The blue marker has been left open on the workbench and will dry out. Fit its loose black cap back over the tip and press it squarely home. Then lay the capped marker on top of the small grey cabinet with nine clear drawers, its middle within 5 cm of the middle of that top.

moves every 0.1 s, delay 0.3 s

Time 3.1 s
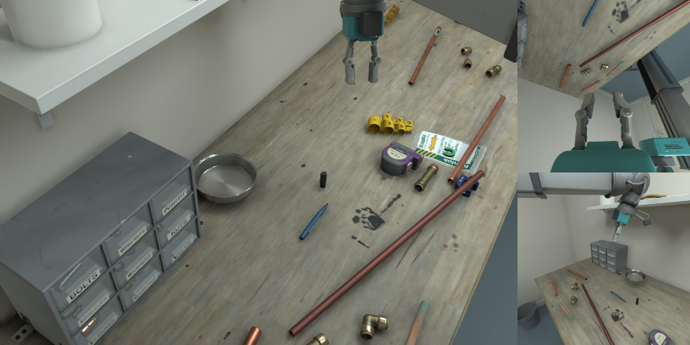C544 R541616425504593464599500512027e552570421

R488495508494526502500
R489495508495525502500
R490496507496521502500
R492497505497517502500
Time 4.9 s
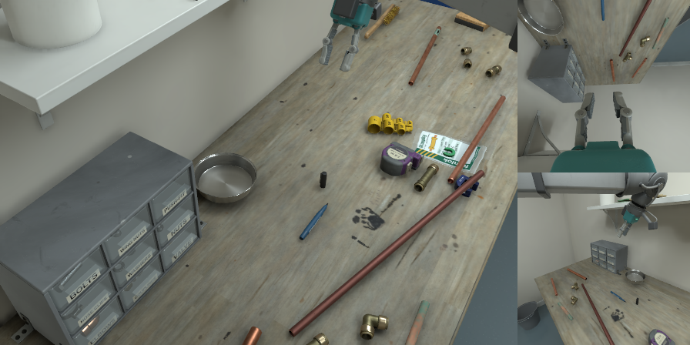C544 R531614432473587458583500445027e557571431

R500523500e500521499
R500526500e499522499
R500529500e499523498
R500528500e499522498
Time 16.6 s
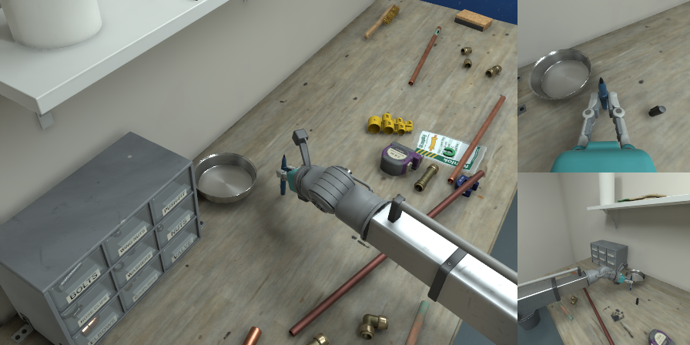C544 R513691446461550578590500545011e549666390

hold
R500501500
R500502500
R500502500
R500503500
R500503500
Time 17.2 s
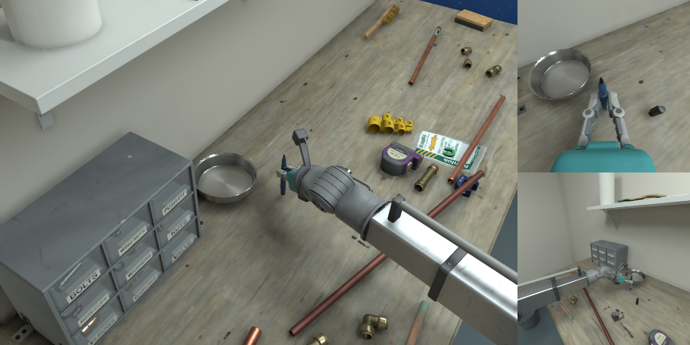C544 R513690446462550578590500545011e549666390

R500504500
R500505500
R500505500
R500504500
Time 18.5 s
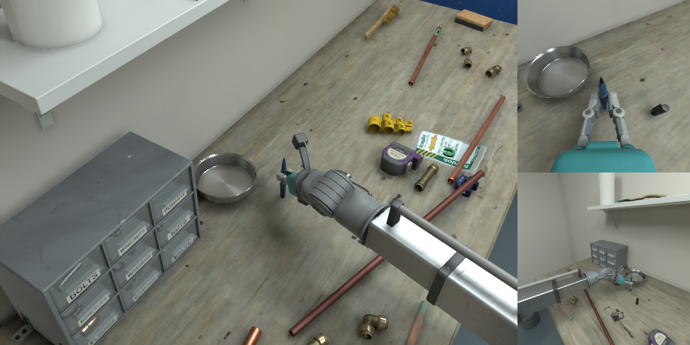C544 R513693446462550578590500545011e549669390

hold
hold
hold
hold
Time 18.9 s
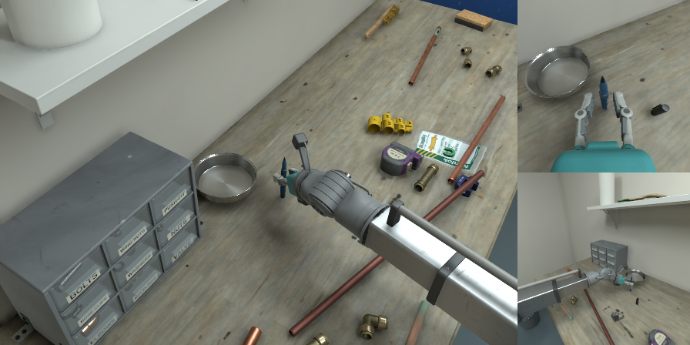C544 R513693446462550578590500545032e549669390

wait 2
R500497500
R500491500e500491500
R500482500e500484500
R500476500e500478500
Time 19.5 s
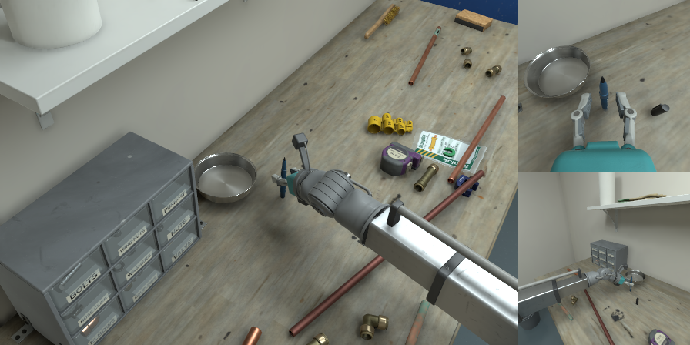C544 R513693446462550578590500545035e549669390

R500476500e500477500
R500480500e500480500
R500488500e500488500
hold
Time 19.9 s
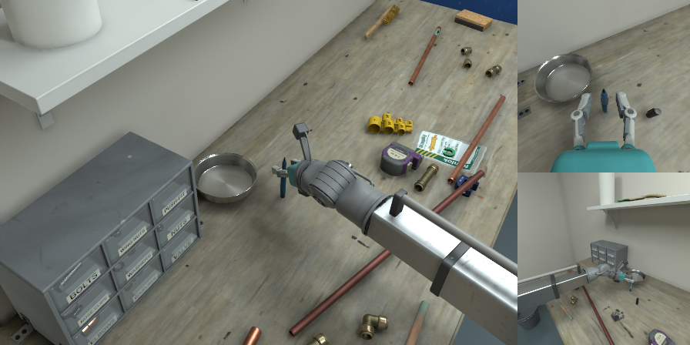C544 R513685446461550578590500545035e549662390

hold
hold
hold
R504505496497499499504
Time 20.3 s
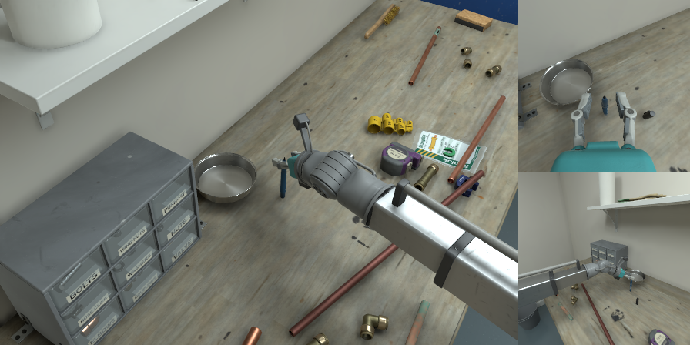C544 R513681446462550578590500545035e549657390

R510510491494498497500
R517515488491497495500
R522519488488496493500
R525522491486495492500
R527522494485495492500
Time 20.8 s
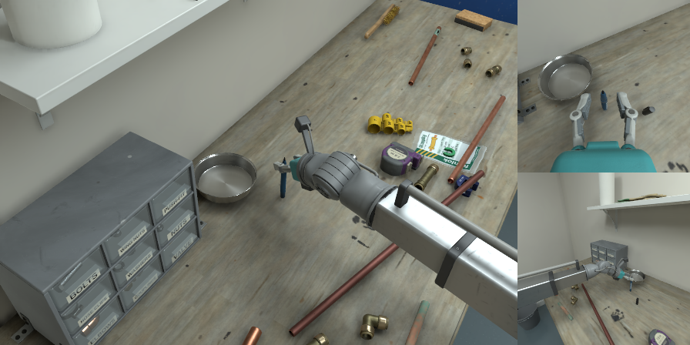C544 R515683444462554575589500546039e550657389

R527521500485495491500
R526520506485495491500
R524518512485495490500
R521516515485494490500
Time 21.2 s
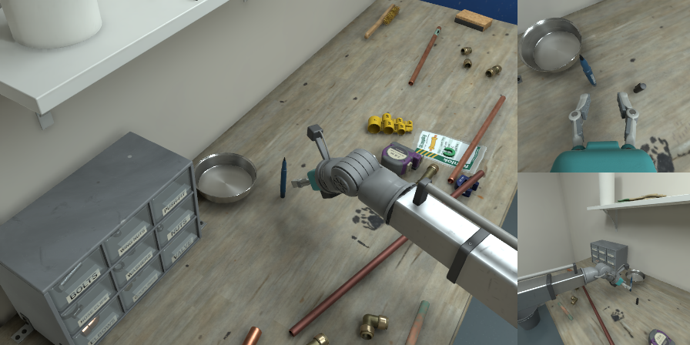C544 R526692440464571560586500552039e559657392

R516514516486493490500
R512513516487493490500
R509511515488492489500
R507509513488492489500
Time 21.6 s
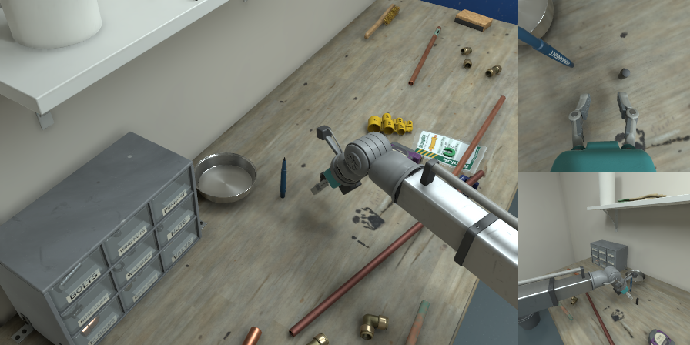C544 R536699444471587540581500559039e564657404

R505507511488492489500
R503505509488491489500
R502504507489491488500
R502502504490491488500
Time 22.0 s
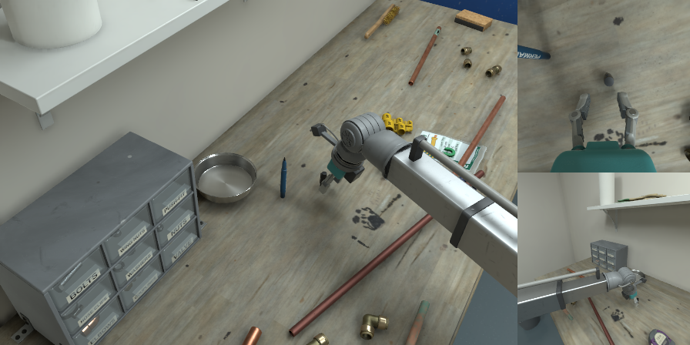C544 R540704450482596520574500568039e562657420

R501501502491491489500
R500500501492492489500
R500499500493494491500
R500499500495496493500
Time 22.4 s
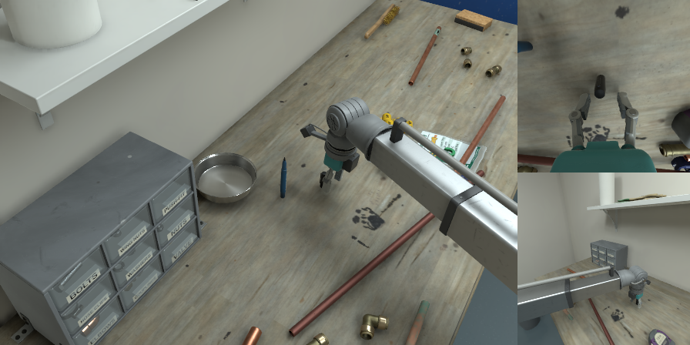C544 R541706454497600503564500577039e556657431

hold
R500499500499499499500
hold
hold
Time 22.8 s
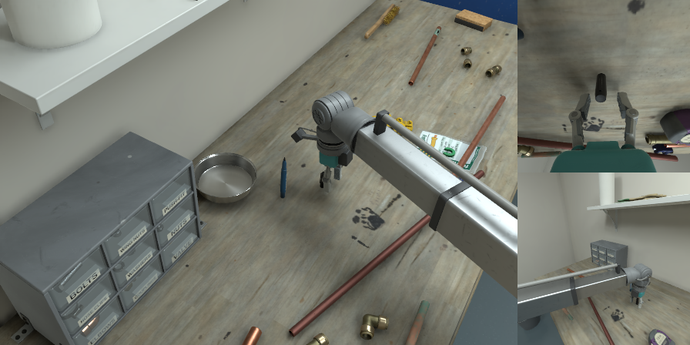C544 R542705454510599493556500583039e550657436

hold
R498499501
R495500502
R491500504
R489500506
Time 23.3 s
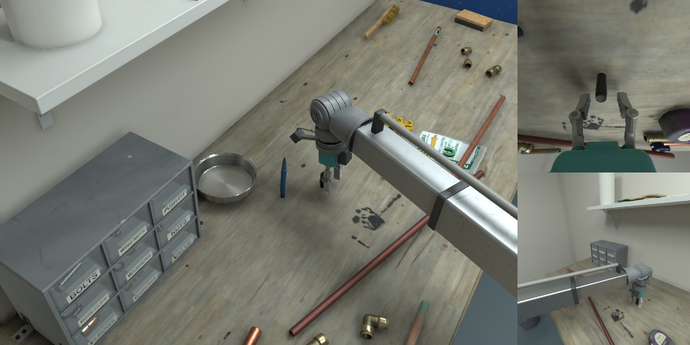C544 R542705454511599492556500583039e549657437

R491499506
R494499504501500500500
hold
R499500500
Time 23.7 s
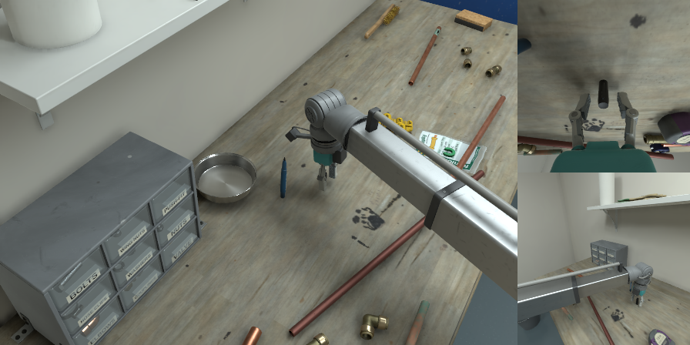C544 R538705455511599492556500583039e546657439

hold
hold
hold
R500500500500500500461
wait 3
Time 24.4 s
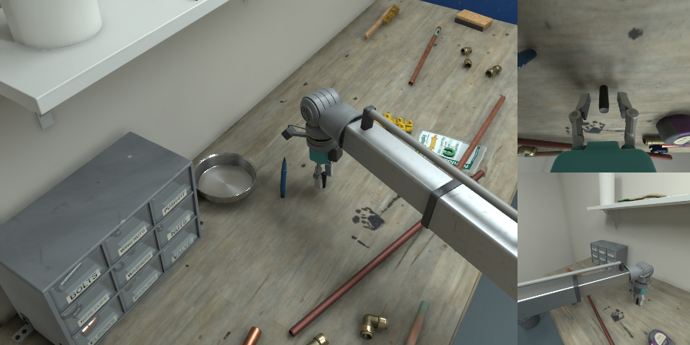C544 R537705456511599493556500583039e544657439

hold
hold
hold
hold
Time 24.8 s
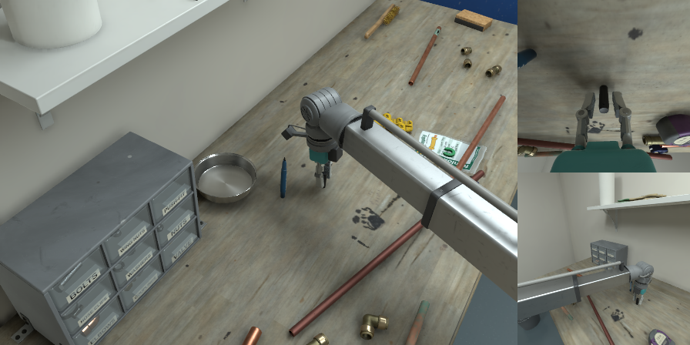C544 R537705456511599493556500583021e544657439

hold
hold
hold
hold
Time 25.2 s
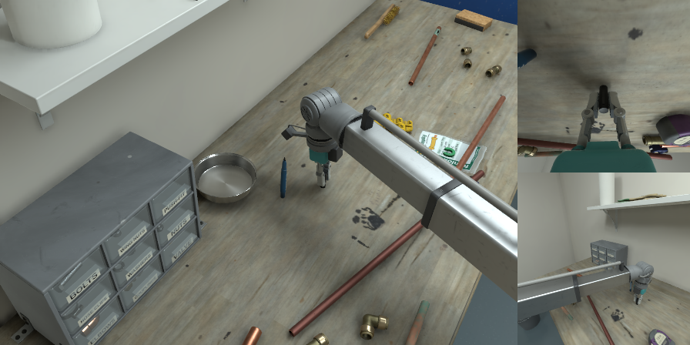C544 R537705456511599493556500583013e544657439

R500498500
R500493500e499494501
R500486500e499487500
R500480500e499481501
R500474500e498478501
R500471500e498478501
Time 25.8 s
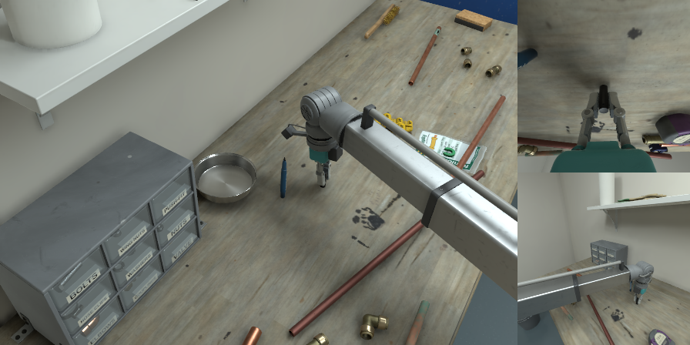C544 R537704456511599493556500583013e544656439

R500471500e498478501
R500471500500500500500e499478501
R500471500e499478501
R500471500e499478500
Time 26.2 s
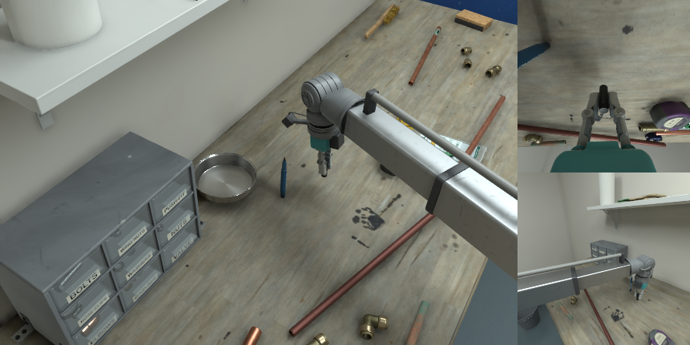C544 R537695456512599493556500583013e544647439

R500471500e500478500
R500471500e500478500
R500471500e500478500
R500474500e500478499
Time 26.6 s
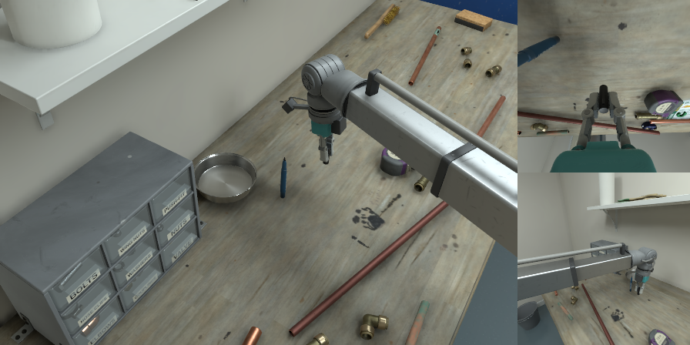C544 R537685456512599492556500583013e544637440

R500480500e501480499
R500489500e501489499
hold
hold
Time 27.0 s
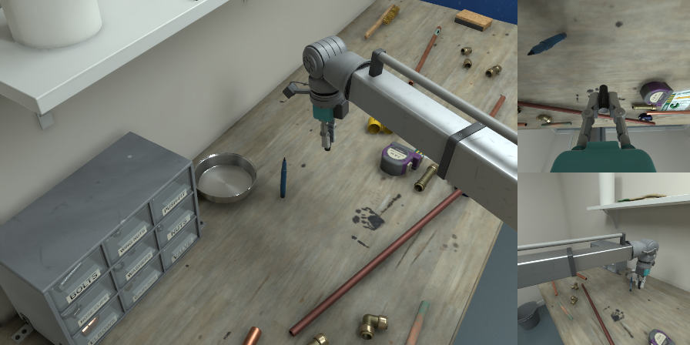C544 R537675456512599492556500583013e544627440

hold
hold
R492500497
R483500494
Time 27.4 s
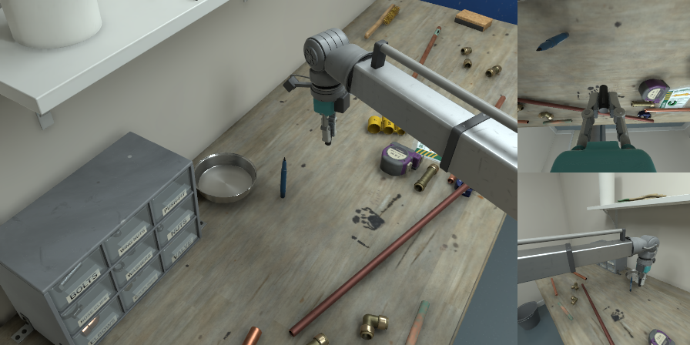C544 R537672457512599493556500583013e544624439

R473500491
R467500490
R464500489
R465500489
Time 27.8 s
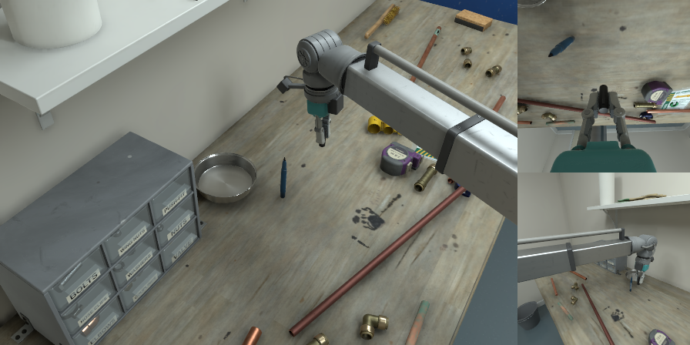C544 R532672455512599493556500583013e541624438

R471500490
R479500493
R490500497
R496500499
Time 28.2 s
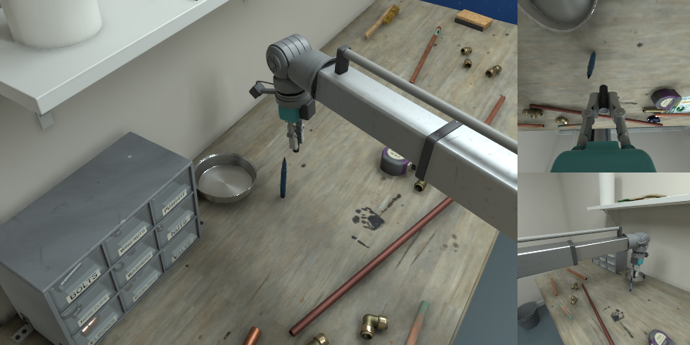C544 R517672450512599493556499583013e528624435

hold
hold
hold
hold
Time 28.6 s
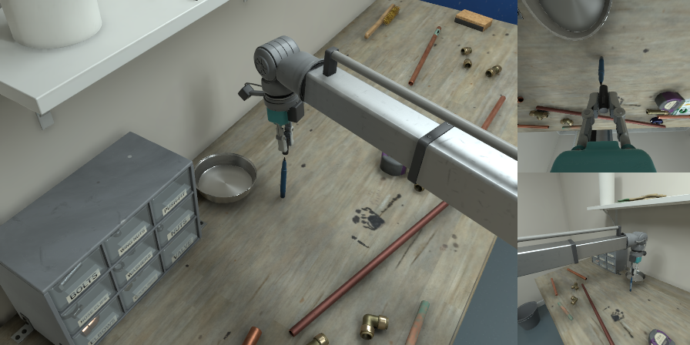C544 R513672449512599493556500583013e523624433

hold
R500500498
R500500496
hold
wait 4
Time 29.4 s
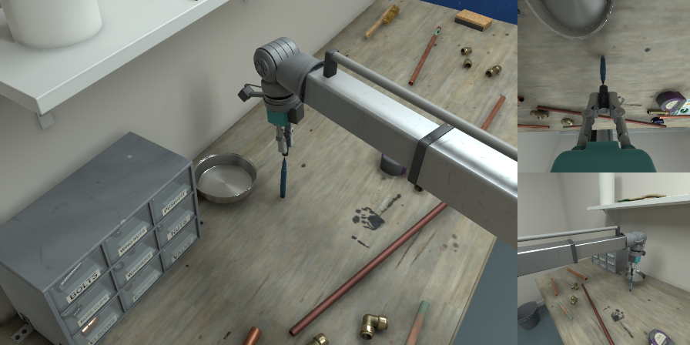C544 R513672448512599493556500583013e523624432

R499500500
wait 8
R500501500
hold
R500502500
R500502500
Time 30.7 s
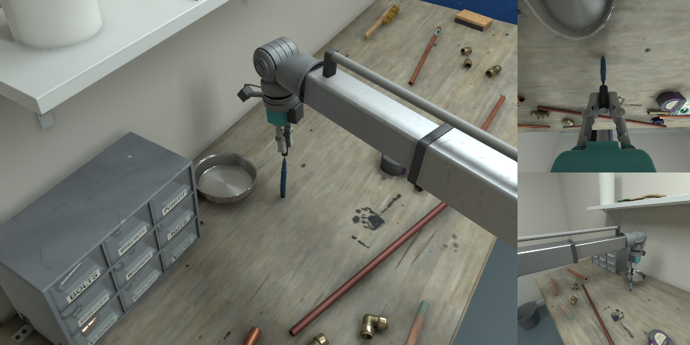C544 R513672448512599493556500583013e522624432

R500503500
R500503500
R500503500
R500503500
